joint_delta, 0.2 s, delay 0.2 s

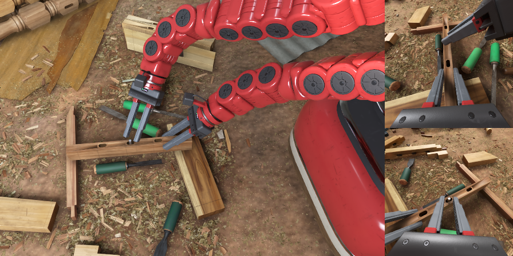R joints 0 18 17 0 71 -24 70, 680 -241 93, 46 56 -69, 78 -63 0, 21. L joints -84 18 16 -2 136 10 91, 589 -223 65, 72 -6 -69, -9 -100 -1, 23. Torso joints 65. Camera 674 348 937, -15 -56 -81, -98 22 3

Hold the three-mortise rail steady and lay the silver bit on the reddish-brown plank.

R554508465493468512489485 L504500498501500500499494
